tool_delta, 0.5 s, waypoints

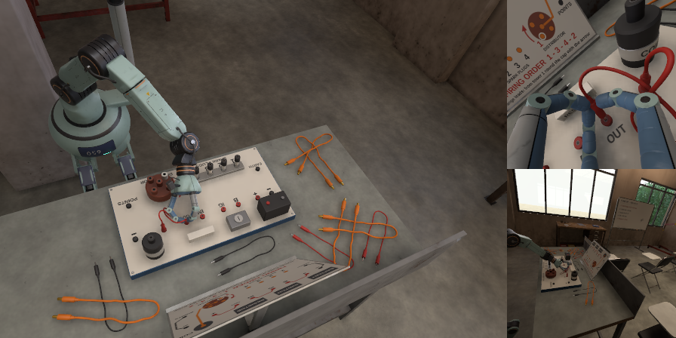R -109 979 527, 11 50 -86, -57 74 36, 7, tips 0 -10 131, 13 7 133, -9 0 130. Base. Camera 1047, 8 79 61, 99 -10 0

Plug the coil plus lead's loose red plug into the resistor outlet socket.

R498505491500500500493t500503499i490495494m505502497 B500500500
